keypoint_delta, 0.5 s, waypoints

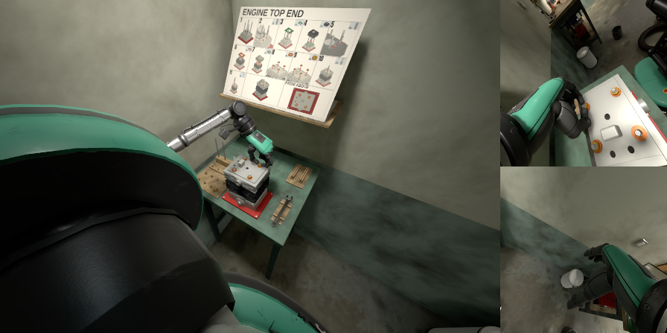R 576 148 -108, 0 100 0, 68 0 73, 96, tips 15 -12 123, 21 106 124, 4 106 125, -13 107 122, -28 104 102. L 37 455 455, 0 100 0, -88 0 48, 2, tips 18 -34 106, 18 -58 108, 6 -44 63, -10 -43 56, -22 -42 51. Base. Head 43 45. Camera 641, 0 71 70, 100 1 0

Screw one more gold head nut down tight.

R499500500 L499500500495501503506501498t500504500i499495500m500500500r500500500l501501501
